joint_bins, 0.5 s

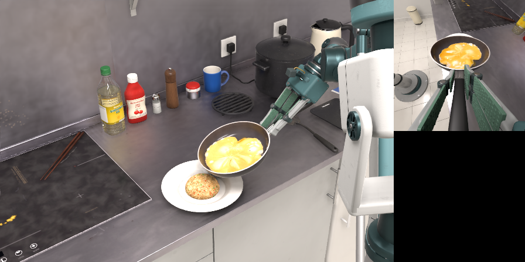R joints 40 35 124 39 106 72, 771 -383 185, 18 64 -75, 96 -28 0, 27. Torso joints 191. Camera -216 584 1081, 69 -47 -55, -58 -81 -4

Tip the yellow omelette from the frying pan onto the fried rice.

130 128 126 125 129 124 0 128
